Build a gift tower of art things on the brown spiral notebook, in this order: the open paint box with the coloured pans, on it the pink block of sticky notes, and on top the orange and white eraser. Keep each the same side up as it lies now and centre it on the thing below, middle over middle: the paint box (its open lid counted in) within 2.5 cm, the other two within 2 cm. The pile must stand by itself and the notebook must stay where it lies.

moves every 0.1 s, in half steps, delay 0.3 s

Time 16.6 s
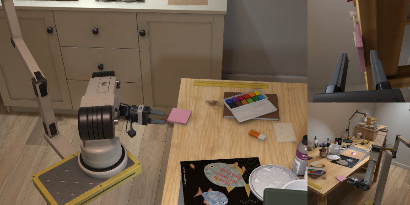C539 R496799592598505479495600501034

R516500498
R506500498500500500466
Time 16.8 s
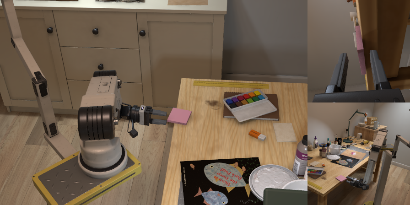C539 R499799591598505479495600501034

R500500500
hold
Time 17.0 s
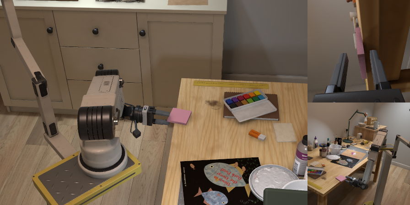C539 R502799591598505479495600501034

hold
hold
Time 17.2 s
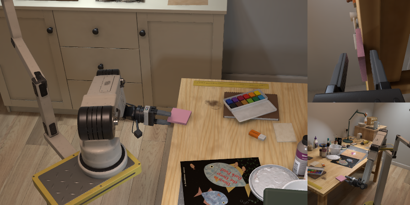C539 R502799591598505479495600501021

hold
R504472498502500504500
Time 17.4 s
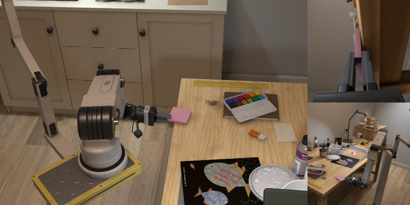C539 R502799591598505479495600501009

R511444500502498510500
R529432503504494514500
R551438503502488514500
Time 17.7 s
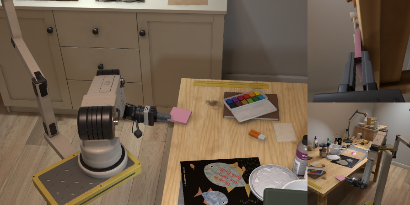C539 R502799591598506479494600501009

R580450505501478513500
R604464511502468510500
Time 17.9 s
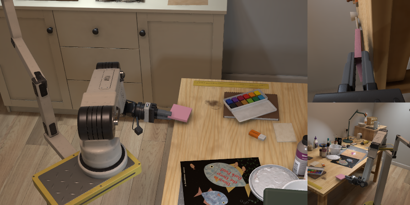C539 R505790591598511482489599502009

R616476512501464508500
R616484512500464504500
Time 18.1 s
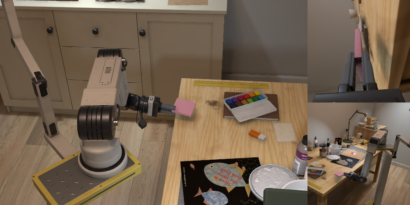C539 R510786591598515486485599502009

R616492512499464503500
R616498512500462500500
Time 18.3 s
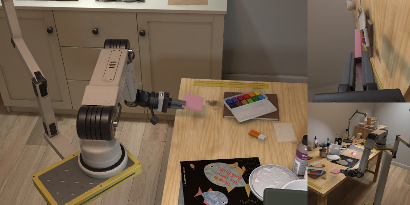C539 R522782592598519499481598500009

R616502512500462500500
R616504512500462500500
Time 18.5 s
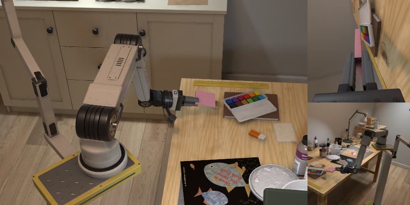C539 R535781593597520512480598497009

R611508512500466500500
R602514509500472500500
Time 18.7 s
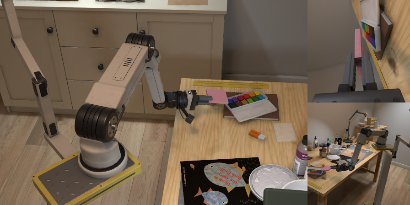C539 R547781595595521525480598495009

R581520507500484500500
R558520504
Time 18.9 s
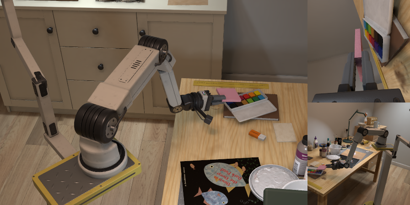C539 R562782596589521540481598491009

R531514502502498499500
hold
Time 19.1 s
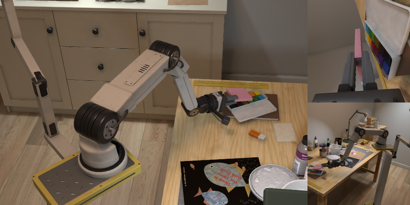C539 R569783596587521545481598490009

hold
hold
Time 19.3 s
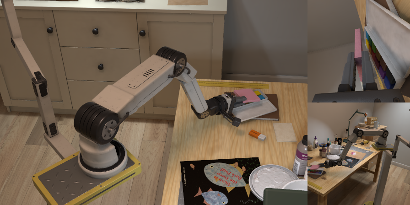C539 R575785597586521546482598490009

hold
hold
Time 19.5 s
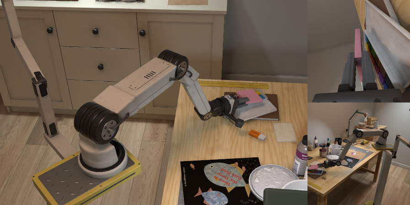C539 R575786596586521547482598490009

R499498503
hold
R501500502
hold
